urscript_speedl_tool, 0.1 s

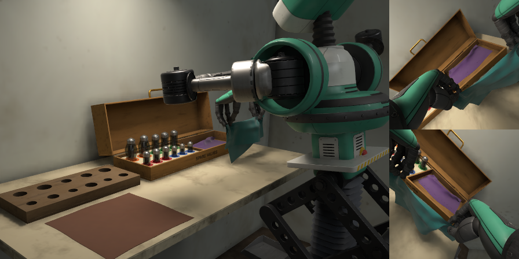R 261 274 1540, 0 100 -1, -87 0 49, 0, tips 16 33 124, 23 48 125, 3 48 126, -12 47 122, -28 49 110. L 134 273 1388, 0 100 1, 68 1 -73, 0, tips 16 -45 122, 27 -52 126, 4 -52 125, -12 -47 122, -27 -49 109. Base. Camera 1209, 0 21 98, 100 -2 0

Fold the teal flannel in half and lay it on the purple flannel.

speedl(in_tool([0.000, 0.000, 0.000, 0.00, 0.00, 0.00]), a=5) # right
rq_move(255) # right
set_thumb([0.000, 0.000, 0.000]) # right
set_index([0.000, 0.000, 0.000]) # right
set_middle([0.000, 0.000, 0.000]) # right
set_ring([0.000, 0.000, 0.000]) # right
set_little([0.000, 0.000, 0.000]) # right
speedl(in_tool([0.000, 0.000, 0.000, 0.00, 0.00, 0.00]), a=5) # left
rq_move(255) # left
set_thumb([0.000, 0.000, 0.000]) # left
set_index([0.000, 0.000, 0.000]) # left
set_middle([0.000, 0.000, 0.000]) # left
set_ring([0.000, 0.000, 0.000]) # left
set_little([0.000, 0.000, 0.000]) # left
set_base([-0.005, 0.000, 0.00])
